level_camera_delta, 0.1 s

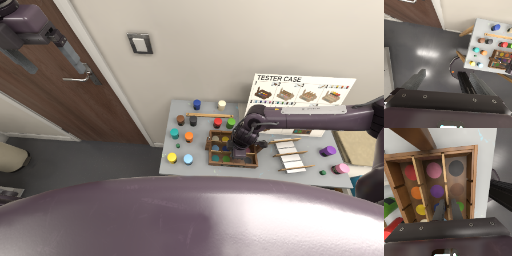R 194 694 232, 0 100 0, -7 0 -100, 16. L -333 257 301, 0 100 0, 100 0 0, 110. Base. Head 0 62. Camera 729, 0 88 47, 100 0 0

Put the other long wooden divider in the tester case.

R500500500500500500505 L500500500 B500500500 E500500
